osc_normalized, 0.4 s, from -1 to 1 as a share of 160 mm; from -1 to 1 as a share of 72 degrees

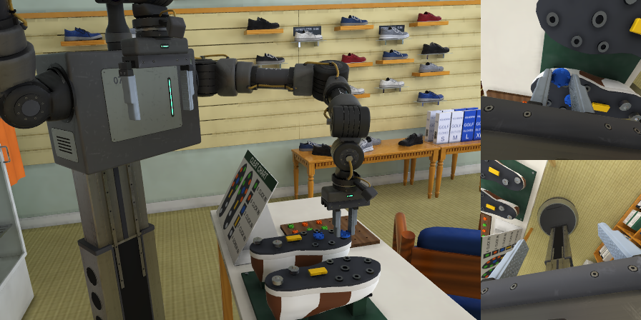R 366 -125 1355, 0 0 -100, 0 -100 0, 110. L 536 278 990, 0 0 -100, -63 -78 0, 29. Base. Camera 908 -529 1442, -64 72 -28, 76 65 -5

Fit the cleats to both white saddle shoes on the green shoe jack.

[0.000, 0.000, 0.000, 0.000, 0.000, 0.000, -1.00, 0.221, -0.429, -0.098, 0.000, 0.000, 0.000, 1.00, 0.000, 0.000, 0.000]
